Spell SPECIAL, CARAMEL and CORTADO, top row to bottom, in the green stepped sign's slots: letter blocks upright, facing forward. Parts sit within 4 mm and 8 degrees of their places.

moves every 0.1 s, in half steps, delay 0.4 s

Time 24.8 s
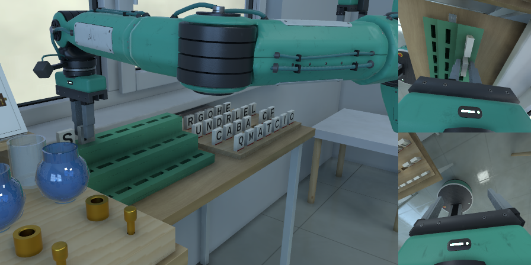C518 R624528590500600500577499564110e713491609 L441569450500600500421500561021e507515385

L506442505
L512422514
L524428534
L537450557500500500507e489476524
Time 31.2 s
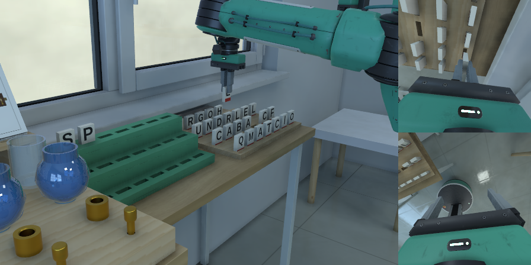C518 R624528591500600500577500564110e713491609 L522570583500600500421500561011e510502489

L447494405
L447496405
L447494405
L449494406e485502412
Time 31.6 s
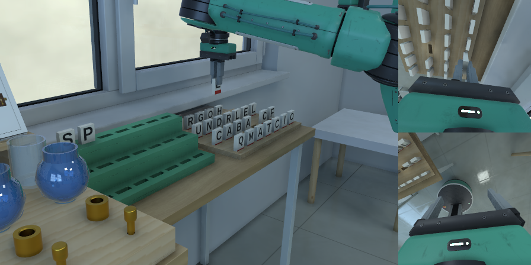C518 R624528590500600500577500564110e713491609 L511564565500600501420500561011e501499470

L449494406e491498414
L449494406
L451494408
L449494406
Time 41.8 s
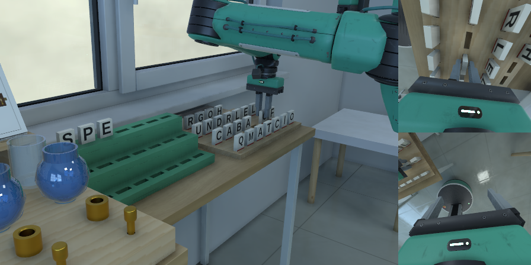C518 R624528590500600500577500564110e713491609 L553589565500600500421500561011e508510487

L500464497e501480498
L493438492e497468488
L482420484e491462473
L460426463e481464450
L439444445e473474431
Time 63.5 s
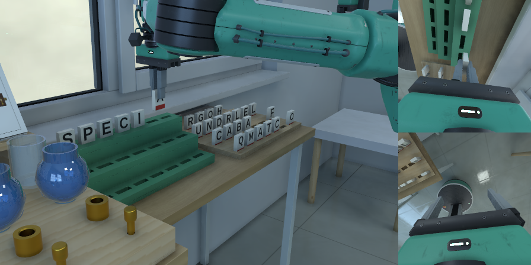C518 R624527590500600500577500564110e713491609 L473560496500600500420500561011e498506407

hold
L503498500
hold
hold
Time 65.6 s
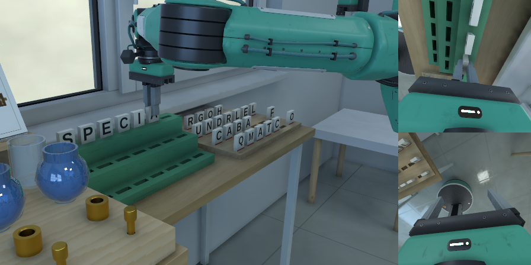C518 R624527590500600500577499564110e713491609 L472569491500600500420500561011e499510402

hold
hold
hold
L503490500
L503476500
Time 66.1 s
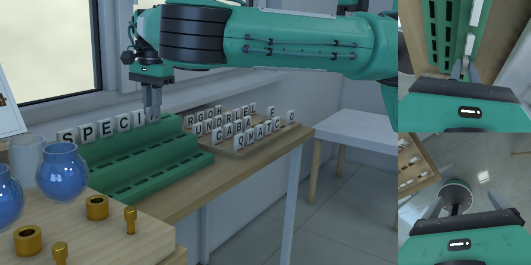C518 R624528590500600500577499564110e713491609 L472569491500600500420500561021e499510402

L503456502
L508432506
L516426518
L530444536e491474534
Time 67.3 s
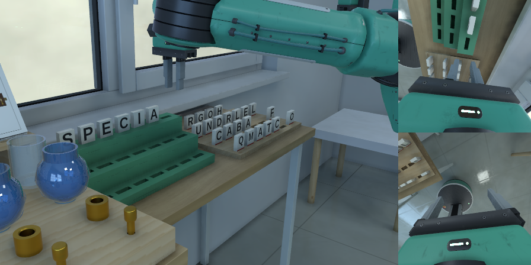C518 R624527590500600500577499564110e713491609 L488557511500600500420500561028e496503419

L561530578e499500586
L562530577e502506588
L562530577e506506589
L559530577e511508593
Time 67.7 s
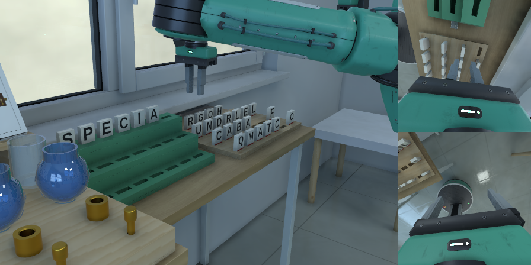C518 R624527590500600501577499564110e713491609 L501564528500600500420500561028e495502436

L559530577e515512591
L560530575e521512593
L558528571
L550526562
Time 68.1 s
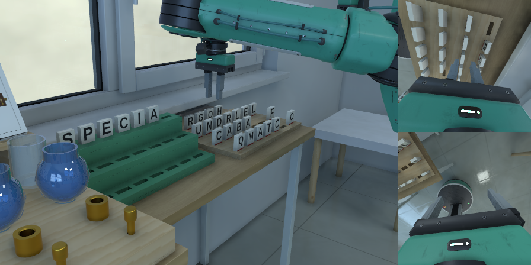C518 R624527590500600500577499564110e713491609 L515571546500600500420500561028e496503456

L537522547
L523518529
L510510513
hold
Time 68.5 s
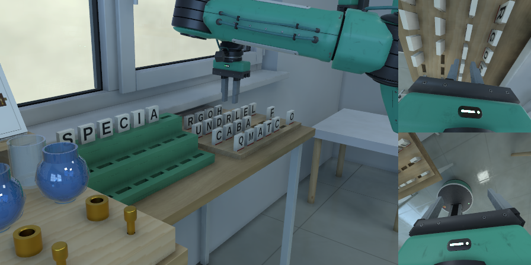C518 R624528591500600500577500564110e713491609 L527578562500600500420500561028e502505474

L501500498
hold
hold
hold
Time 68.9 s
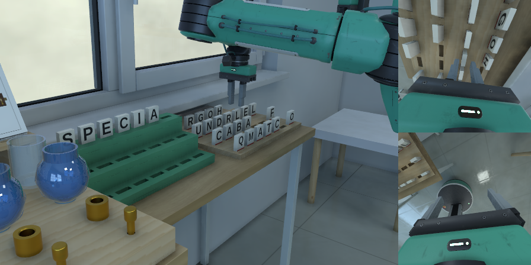C518 R624528590500600500577500564110e713491609 L531581566500600500420500561028e503507479

L500498497
L498498496
L498498496
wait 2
L501524498
L501546498500498500493
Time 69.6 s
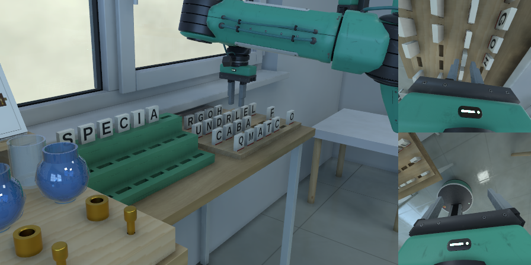C518 R624528590500600500577500564110e713491609 L531581566500600500420500561028e503507478

L501542496e503516510
L501522498e502508507
L501508498
hold
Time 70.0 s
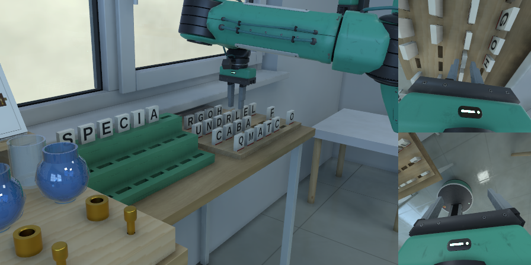C518 R624528590500600500577500564110e713491609 L531586565500600500420500560021e503510479

hold
L501498498500502500479
hold
hold
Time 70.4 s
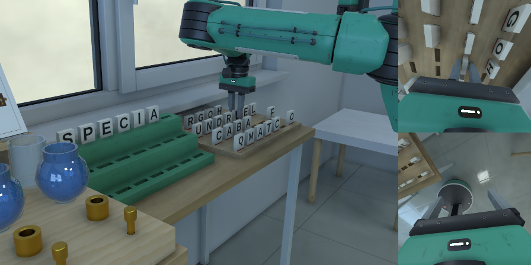C518 R624528590500600500577500564110e713491609 L531589565500600500420500560021e503511480

hold
L500496497
L500482497
L500462497
L498434496
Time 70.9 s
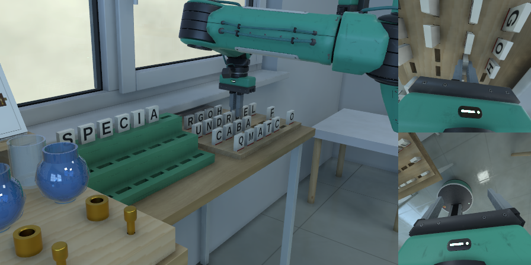C518 R624528590500600500577500564110e713491609 L531589565500600500420500561011e503511480

L495412491e500456487
L481410470
L465422447
L447450428
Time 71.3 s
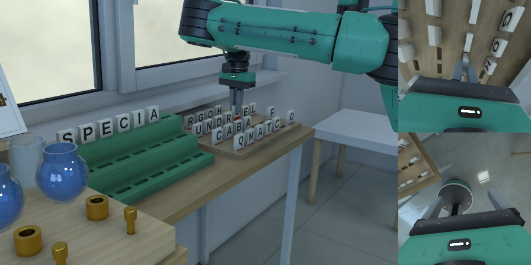C518 R624528590500600500577500564110e713491609 L530581565500600500420500561011e503508478

L437474415e477494413
L432488411e479500407
L434492410e483506408
L435492411e489506407
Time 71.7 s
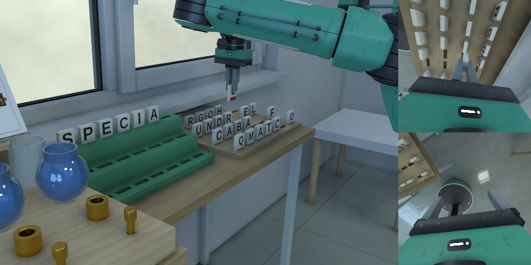C518 R624528590500600500577500564110e713491609 L523565555500600500420500561011e499500466

L435492411e494508411
L434492410e498510412
L432494408e502512413
L434494410e506516418
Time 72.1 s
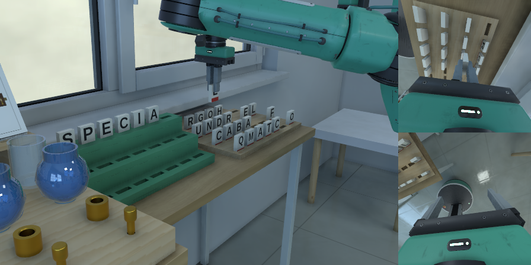C518 R624528590500600500577500564110e713491609 L508563536500600500421500561011e495501444

L436492414e509514423
L441494420e511514435
L449498429e512512443
L464502449
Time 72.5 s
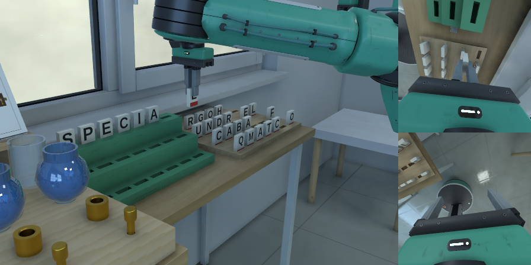C518 R624527590500600500577500564110e713491609 L492562516501600500421500561011e495503423

L479504471
L491502488
hold
hold
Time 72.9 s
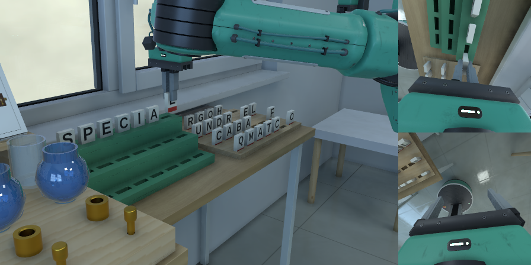C518 R624527590500600500577500564110e713491609 L480562501501600500420500561011e497506410

hold
hold
L503496500
L504496501
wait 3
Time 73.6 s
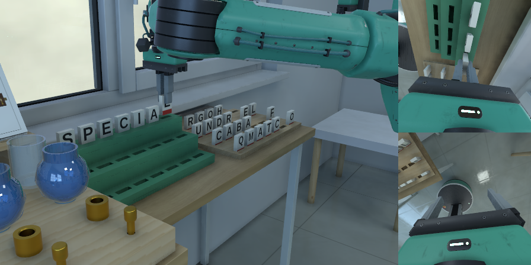C518 R624527590500600500577499564110e713491609 L479563500500600500420500561011e498507409

L502504501
L500510500
L500518500
L500524500
L503522500
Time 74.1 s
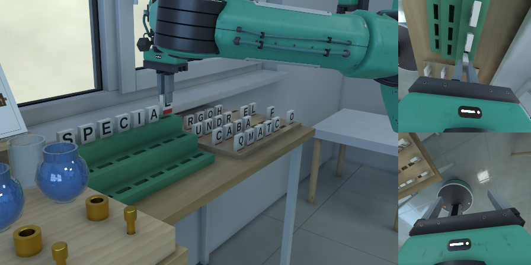C518 R624527590500600500577499564110e713491609 L479563500500600500420500561011e497507409

L503512500
L501504498
hold
hold
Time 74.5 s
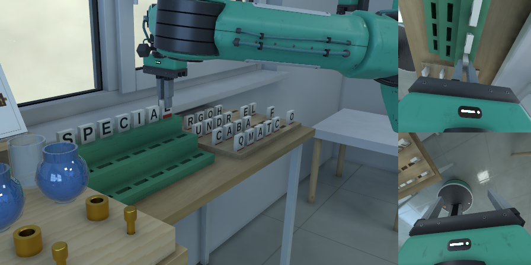C518 R624527590500600500577500564110e713491609 L479567501500600500420500561011e497508410

hold
hold
L503500500500500500510
hold
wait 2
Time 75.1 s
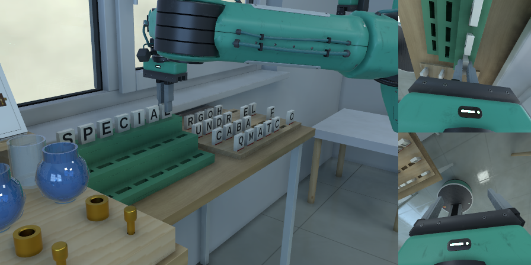C518 R624527590500600500577500564110e713491609 L479568501500600500420500561011e497508410

L501490498
L501478498
L503460500
L507440501
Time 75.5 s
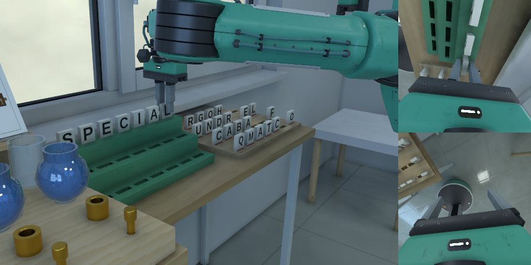C518 R624527590500600500577499564110e713491609 L479569501500600500420500561021e497508410

L515438504e501480506
L528454509e500478510
L543484516500500500507
L557518522
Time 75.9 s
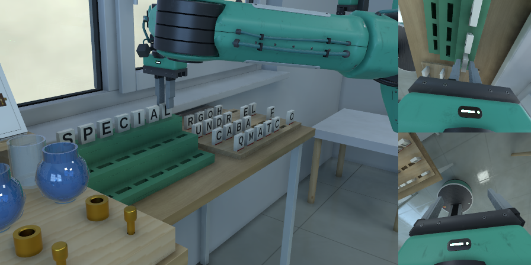C518 R624527590500600500577499564110e713491609 L479563501500600500420500561021e497507410

L566544526
L570556527
L571560526
L570560527e492506537
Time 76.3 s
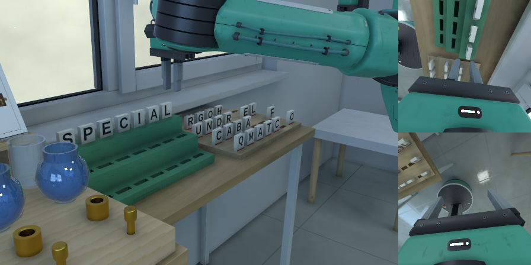C518 R624527590500600500577500564110e713491609 L486556503500600500420500560028e497504412

L564558525
L557552522
L542540515
L527526508
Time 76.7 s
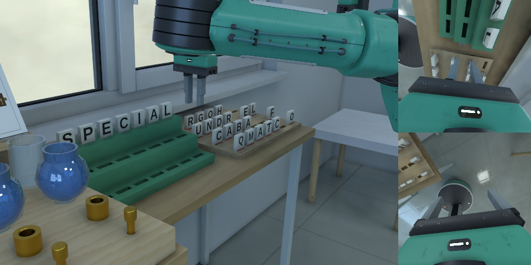C518 R624527590500600500577499564110e713491609 L502569509500600500420500561028e496507418

L513514503
hold
hold
hold
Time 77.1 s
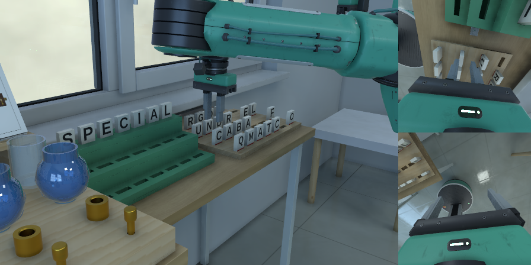C518 R624527590500600500577500564110e713491609 L512579513500600500420500561028e494509424

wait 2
L500500500
hold
L501498498
hold
L501498498
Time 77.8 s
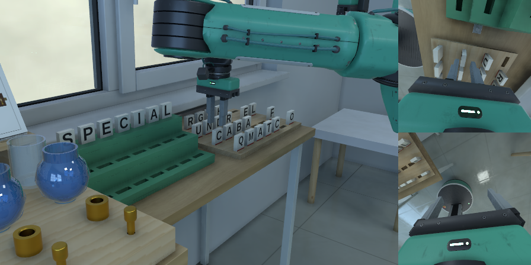C518 R624527590500600500577500564110e713491609 L513581514500600500420500561028e494509424

L501502498
L502524497
L505542497500498500493
L504538498
L501524498
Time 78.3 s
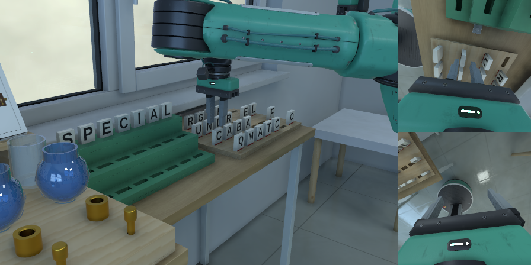C518 R624527590500600500577500564110e713491609 L513581514500600500420500561028e494509424

L500510500
hold
hold
L501498498502500501479
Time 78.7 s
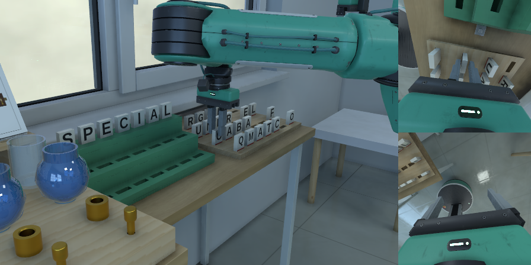C518 R624528590500600500577500564110e713491609 L514589513500600500420500560021e494512425

hold
hold
hold
L500496500499500502500e499492507
L500484500e499486507
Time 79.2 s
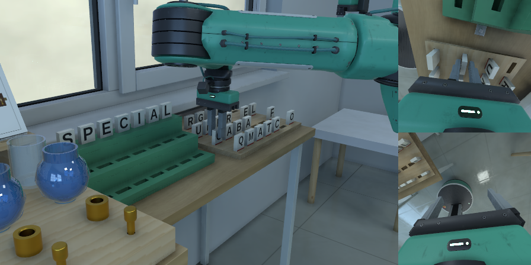C518 R624527590500600500577500564110e713491609 L514589513500600500420500560012e494513425

L500466500
L497442495
L490424484
L472430461
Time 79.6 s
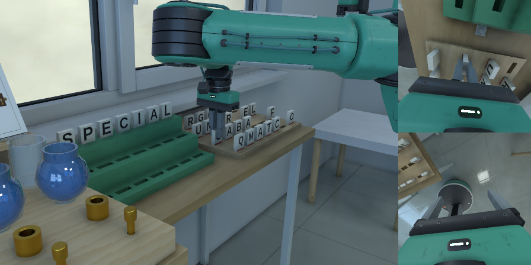C518 R624528590500600500577500564110e713491609 L514589513500600500420500560011e494511425

L454452439
L441474423
L435490418
L433496417
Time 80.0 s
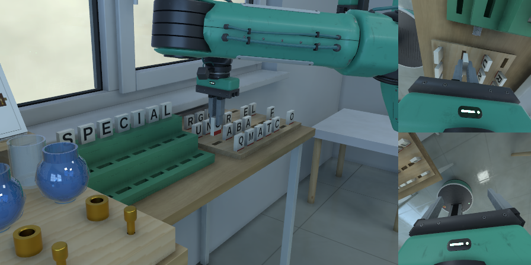C518 R624528590500600500577500564110e713491609 L511576511499600500420499560011e495508418

L433498417
L434498415
L436498417
L435498418
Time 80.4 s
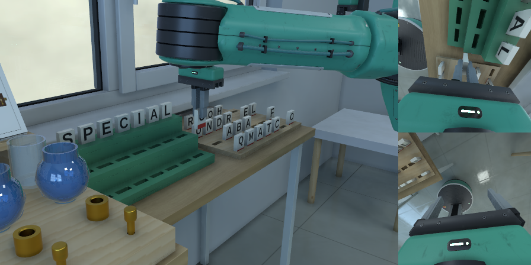C518 R624527590500600500577500564110e713491609 L498571494500600500420500560011e500511399

L433498417
L434498415
L436498417
L436498417
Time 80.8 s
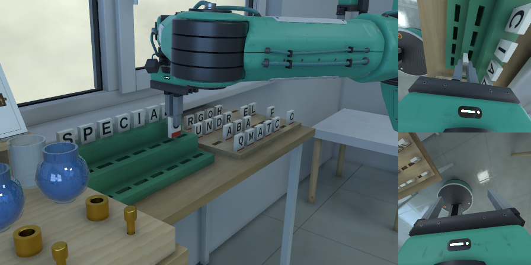C518 R624527590500600500577500564110e713491609 L482571476500600500420500560011e507515385

L435498418
L435496418e514512483
L436496419e510512487
L441498426e506506492
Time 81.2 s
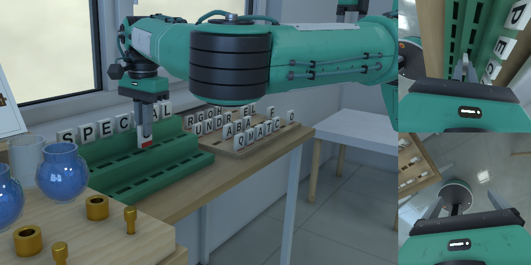C518 R624527590500600500577500564110e713491609 L467571458500600500420500560011e513517376

L451500436e502500497
L466504456e500500500
L480504474e499500502
L493502489e498500503
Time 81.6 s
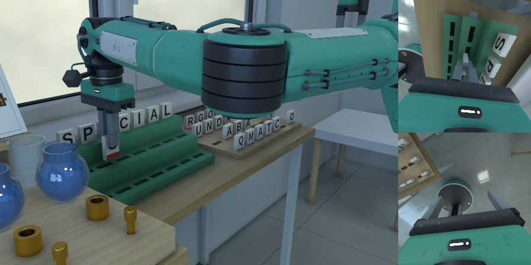C518 R624527590500600501577499564110e713491609 L452571440500600500420500560011e516519373

L500498497500500500500e498500503
Le498500503
hold
hold
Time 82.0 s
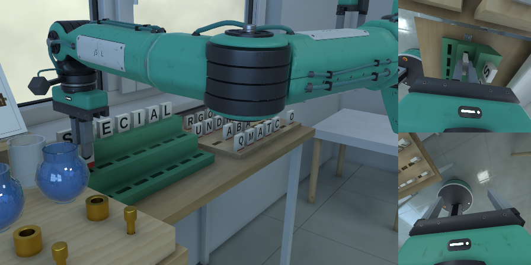C518 R624527590500600501577499564110e713492609 L445573431500600500420500560011e516519372

hold
L504498501
L505498504
hold
L503496500
hold
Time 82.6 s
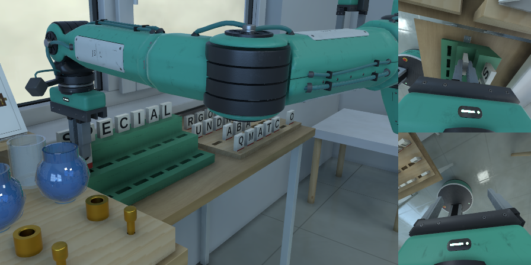C518 R624527590500600501577499564110e713492609 L445573431500600500420500560011e516519372

hold
L502502501
L500506503500502500500
L500510503
L502512501
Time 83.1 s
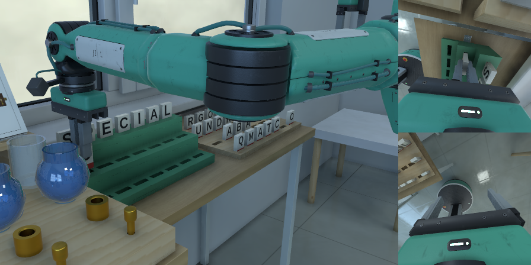C518 R624527590500600501577499564110e713492609 L445573432500600500420500560011e516519372

L503516500
L501516498
L501514498
L501506498
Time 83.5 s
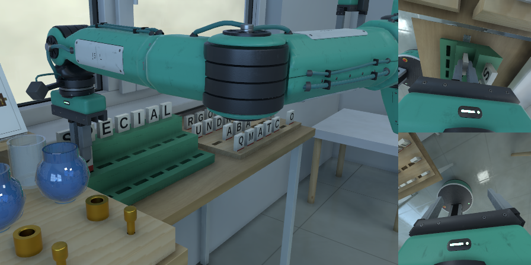C518 R624527590500600500577499564110e713492609 L445575432500600500421500561011e516519373

L501502498
hold
hold
L501500498500500500510
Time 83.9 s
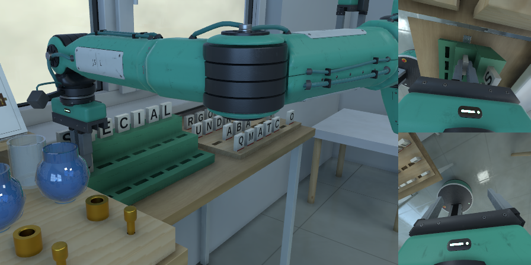C518 R624527590500600500577499564110e713492609 L445578432500600500421500561011e516519373

hold
hold
hold
L504486501
L504472501
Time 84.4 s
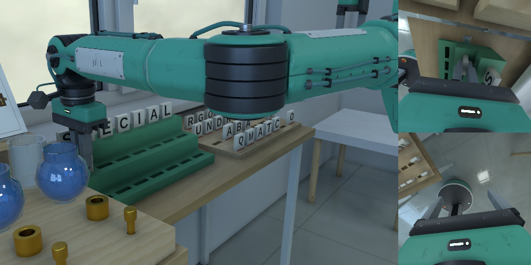C518 R624527590500600500577499564110e713492609 L444579432500600500421500561021e516519373

L503450502
L506422505
L520414520
L536432541
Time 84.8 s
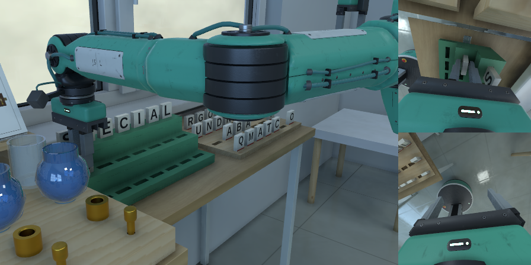C518 R624527590500600500577499564110e713492609 L445576432500600500421500561021e516519373

L551462561499500502507
L563492575
L570510583
L570516586
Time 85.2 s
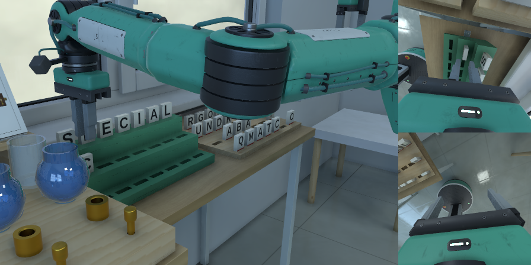C518 R624527590500600501577499564110e713492609 L449561437500600500421500561021e515519374

L572520587
L572520587
L573518585
Re500500500 L571518584e470488545
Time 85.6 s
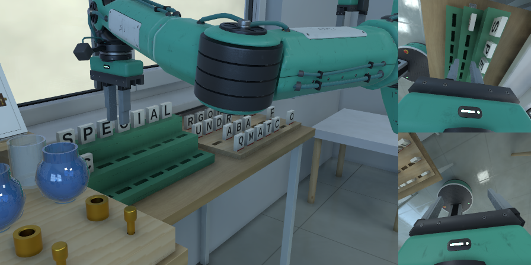C518 R624527590500600500577499564110e713492609 L463562454499600499421500561028e513518377

L570520586
L570518586
L573520585
L570518586
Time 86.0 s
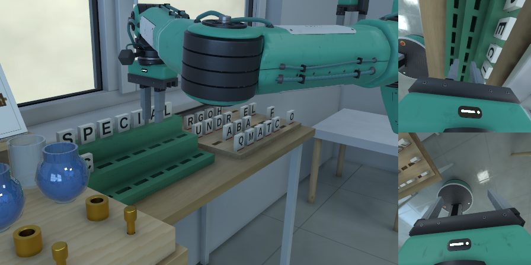C518 R624527590500600501577499564110e713491609 L479567473499600499421500561028e507516385

L571520584
L571520584e470488586
L570518586
L570516586
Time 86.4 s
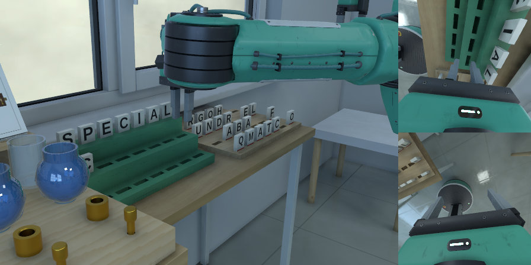C518 R624527590500600501577499564110e713491609 L494571492499600500420500561028e500515400

L567520580
L560520573
L548518556
L531514535
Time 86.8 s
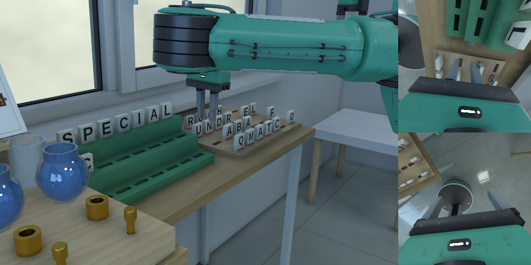C518 R624527590500600501577499564110e713491609 L510576511499600500420500561028e495513420

L515508517e498498522
L506502505
hold
hold
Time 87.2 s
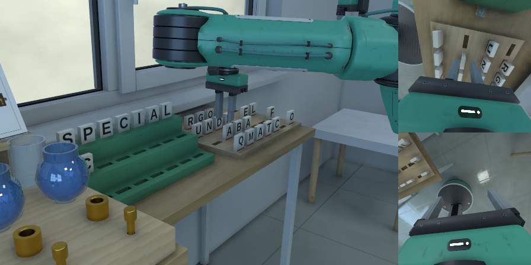C518 R624528590500600500577500564110e713491609 L521580523499600500421500561028e493515435

hold
hold
hold
L498498496
L498498496500498500500
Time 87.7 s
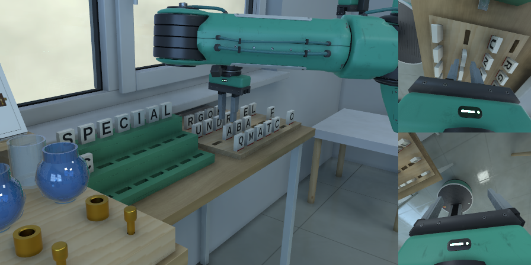C518 R624528590500600500577500564110e713491609 L521581524500600500421500561028e493514436

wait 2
L503524500
L504544498500500500493
L504540498
L501524498
